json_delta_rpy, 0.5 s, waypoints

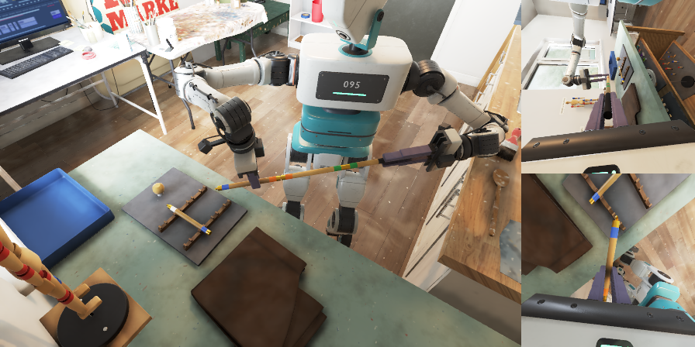R 443 -251 1011, -18 13 -98, -96 -25 14, 14. L 358 105 1062, 22 -96 -15, -20 10 -97, 14. Base. Camera 971 -147 1612, -68 -11 -73, -15 99 -1

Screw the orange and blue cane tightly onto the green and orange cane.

{"right": {"position": {"x": -1.2, "y": 1.8, "z": -0.6}, "rotation": {"roll": 0.3, "pitch": 0.2, "yaw": 0.2}, "grip": 0.31}, "left": {"rotation": {"roll": -1.3, "pitch": 3.3, "yaw": 0.8}, "grip": 0.00}, "base": {"forward": -0.8, "left": 0.0, "turn_left": 0.0}}
